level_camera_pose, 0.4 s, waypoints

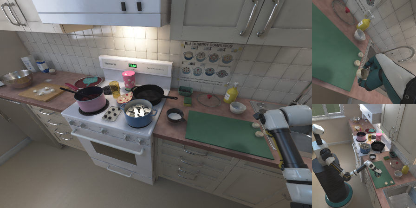R 574 496 401, 25 96 -9, 38 -1 93, 17, tips 15 25 124, 15 70 125, 6 44 66, -10 41 60, -22 41 54. Base. Head 2 38. Camera 1564, 0 62 79, 100 0 0
R643624350525596491538499593017t500500500i500500500m500500500r500500500l500500500 B500500500 E500500

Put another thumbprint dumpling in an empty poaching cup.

R637624352525597493529499596003t500505499i500495499l501499501
